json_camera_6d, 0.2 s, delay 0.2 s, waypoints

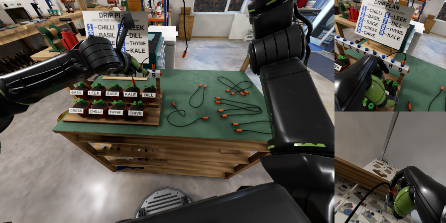R 51 -563 180, -21 -70 68, 1 -70 -72, 1, tips 17 34 106, 20 56 108, 6 45 62, -10 43 56, -22 42 51. L -97 -174 466, 56 13 82, 62 60 -52, 22, tips 17 -21 107, 17 -73 108, 7 -43 74, -10 -40 66, -21 -39 59. Base. Camera 494, 0 -67 -74
{"right": {"position": [0.051, -0.563, 0.180], "rotation": [-0.977, 0.145, -0.159, 0.014, -0.695, -0.719], "gripper": 0.001, "thumb": [0.017, 0.034, 0.106], "index": [0.020, 0.056, 0.108], "middle": [0.006, 0.045, 0.062], "ring": [-0.010, 0.043, 0.056], "little": [-0.022, 0.042, 0.051]}, "left": {"position": [-0.097, -0.174, 0.466], "rotation": [0.552, -0.793, -0.257, 0.616, 0.596, -0.516], "gripper": 0.022, "thumb": [0.017, -0.021, 0.107], "index": [0.017, -0.073, 0.108], "middle": [0.007, -0.043, 0.074], "ring": [-0.010, -0.040, 0.066], "little": [-0.021, -0.039, 0.059]}, "base": [0.000, 0.000, 0.000]}

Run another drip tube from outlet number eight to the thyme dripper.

{"right": {"position": [0.073, -0.558, 0.180], "rotation": [-0.977, 0.154, -0.149, 0.005, -0.677, -0.736], "gripper": 0.000, "thumb": [0.018, 0.037, 0.105], "index": [0.019, 0.053, 0.106], "middle": [0.006, 0.045, 0.064], "ring": [-0.010, 0.043, 0.057], "little": [-0.021, 0.041, 0.052]}, "left": {"position": [-0.043, -0.152, 0.448], "rotation": [0.563, -0.787, -0.252, 0.595, 0.598, -0.537], "gripper": 0.022, "thumb": [0.016, -0.022, 0.107], "index": [0.016, -0.073, 0.107], "middle": [0.007, -0.043, 0.074], "ring": [-0.010, -0.040, 0.066], "little": [-0.021, -0.039, 0.059]}, "base": [0.000, 0.000, 0.000]}
